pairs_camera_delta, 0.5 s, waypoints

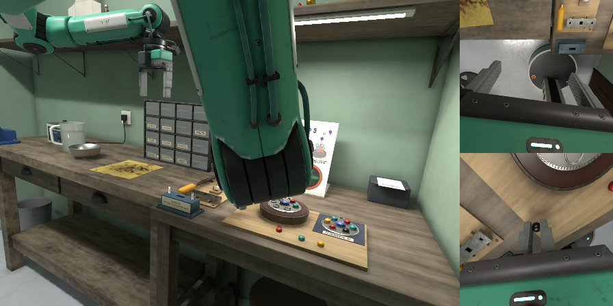R 29 142 694, -6 98 21, 54 21 -81, 13. L -233 -186 769, -7 98 20, 78 18 -60, 110. Base. Camera 318, 7 -98 -20

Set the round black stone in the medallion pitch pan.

R: position x=+89 y=-23 z=-17 rotation rx=+0.4 ry=-12.5 rz=-2.5 grip=-13 | L: position x=+0 y=+0 z=+0 rotation rx=+0.1 ry=+0.0 rz=+0.0 | base forward=+0 left=+0 turn_left=+0.0
